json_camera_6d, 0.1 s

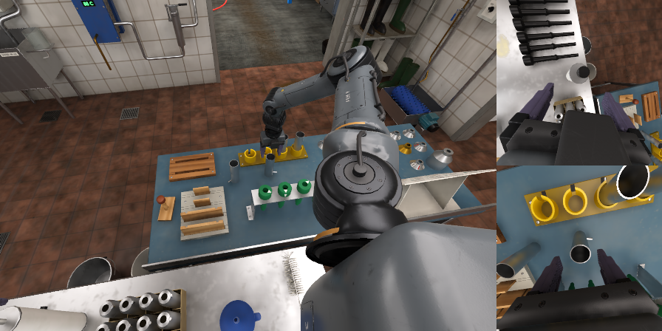R 101 -57 993, 0 60 80, 99 -13 10, 66. L -503 311 404, -38 38 84, 20 -86 48, 94. Base. Head -83 54. Camera 935, 0 -59 -80
{"right": {"position": [0.101, -0.057, 0.993], "rotation": [-0.165, -0.791, 0.589, 0.986, -0.133, 0.097], "gripper": 0.066}, "left": {"position": [-0.503, 0.311, 0.404], "rotation": [-0.904, -0.347, -0.250, 0.196, -0.856, 0.478], "gripper": 0.094}, "base": [0.000, 0.000, 0.000], "head": [-1.447, 0.935]}

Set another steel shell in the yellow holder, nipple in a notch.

{"right": {"position": [0.102, -0.051, 1.004], "rotation": [-0.166, -0.791, 0.589, 0.986, -0.134, 0.097], "gripper": 0.066}, "left": {"position": [-0.503, 0.311, 0.404], "rotation": [-0.904, -0.347, -0.250, 0.196, -0.856, 0.478], "gripper": 0.094}, "base": [0.000, 0.000, 0.000], "head": [-1.447, 0.935]}
